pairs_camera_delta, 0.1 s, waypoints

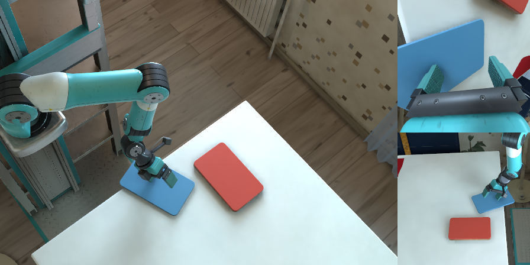R -128 160 1699, 45 63 63, 75 13 -65, 94. Camera 2411, 7 -44 -89

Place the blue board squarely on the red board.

position x=-3 y=-5 z=-4 rotation rx=-0.1 ry=+0.5 rz=-0.1
